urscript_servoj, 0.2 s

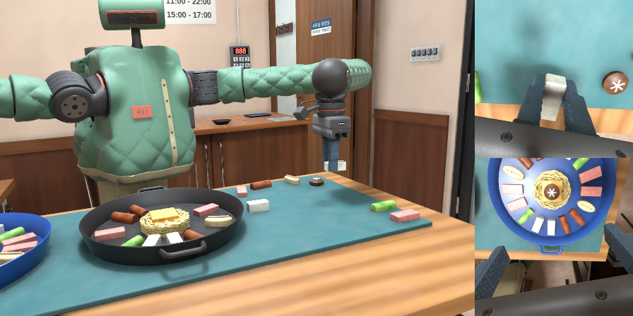R joints 154 87 -128 117 -75 111 -148, 535 -569 292, 0 0 -100, 0 -100 0, 110. L joints 94 48 -91 109 92 -90 -53, 738 192 91, 0 0 -100, -91 42 0, 22. Torso joints 575. Base. Camera 1332 -498 313, -80 56 -22, 58 81 -5
servoj([2.6836, 1.5218, -2.2349, 2.0496, -1.3170, 1.9393, -2.5841]) # right
rq_move(0) # right
servoj([1.6336, 0.8310, -1.5936, 1.9108, 1.6111, -1.5735, -0.9212]) # left
rq_move(205) # left
set_torso([0.575])
set_base([0.000, 0.000, 0.0000])

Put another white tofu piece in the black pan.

servoj([1.6259, 0.7801, -1.5803, 1.9571, 1.6108, -1.5798, -0.9896]) # left
rq_move(207) # left
set_torso([0.574])
set_base([0.000, 0.000, 0.0002])
